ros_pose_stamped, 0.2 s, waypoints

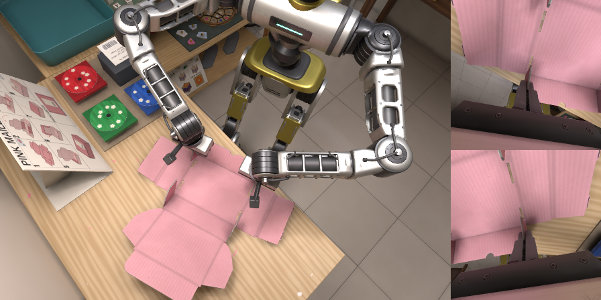R 421 -111 67, -19 0 -98, 1 -100 0, 2. L 418 98 67, -20 -1 -98, 0 -100 1, 2. Base. Camera 769 105 920, -41 -14 -90, -46 89 7
right_pose: {position: {x: 0.4207, y: -0.1108, z: 0.0670}, orientation: {x: -0.995, y: -0.003, z: 0.097, w: 0.001}}
right_gripper: {position: 0.0024}
left_pose: {position: {x: 0.4185, y: 0.0984, z: 0.0673}, orientation: {x: 0.995, y: 0.001, z: -0.102, w: 0.003}}
left_gripper: {position: 0.0024}
base: {forward: 0.0000, left: 0.0000, turn_left: 0.000}

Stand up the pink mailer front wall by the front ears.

right_pose: {position: {x: 0.4385, y: -0.1105, z: 0.0539}, orientation: {x: -0.995, y: -0.002, z: 0.096, w: 0.001}}
right_gripper: {position: 0.0031}
left_pose: {position: {x: 0.4362, y: 0.0987, z: 0.0532}, orientation: {x: 0.995, y: 0.001, z: -0.100, w: 0.001}}
left_gripper: {position: 0.0031}
base: {forward: 0.0001, left: -0.0001, turn_left: 0.000}
